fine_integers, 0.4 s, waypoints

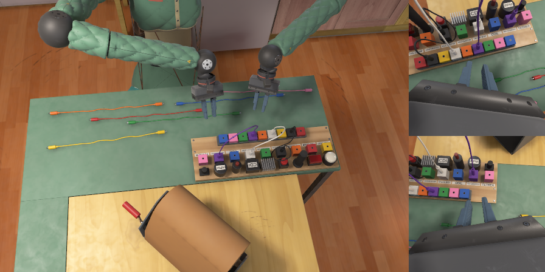R 750 130 153, 61 5 -79, 25 -96 13, 23. L 727 330 131, 56 -18 -81, -43 -90 -10, 23. Base. Camera 1468 -5 1451, -43 7 -90, 11 99 2
75004,13016,15319,29040,4314,9981,2336,72722,33020,13096,28663,-6983,9614,2331,0,0,0

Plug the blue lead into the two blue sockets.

70489,10734,13940,27801,8536,5615,2336,69340,35803,12087,29947,-11353,5845,2331,-4,2,-3
